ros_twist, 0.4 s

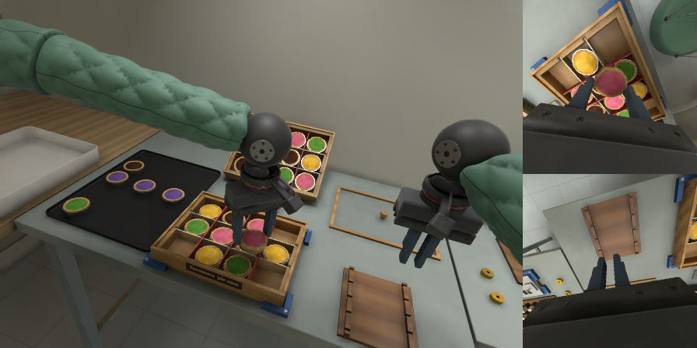R 432 -676 142, 0 0 -100, 36 93 0, 14. L 523 -404 93, 1 0 -100, -40 92 0, 56. Camera 82 -357 513, 84 -9 -53, -4 -99 11

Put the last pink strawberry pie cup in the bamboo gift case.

right_twist: {linear: {x: 0.000, y: 0.000, z: 0.000}, angular: {x: 0.00, y: 0.00, z: 0.00}}
right_gripper: {position: 0.014}
left_twist: {linear: {x: -0.086, y: -0.068, z: -0.075}, angular: {x: 0.00, y: 0.00, z: 0.00}}
left_gripper: {position: 0.054}
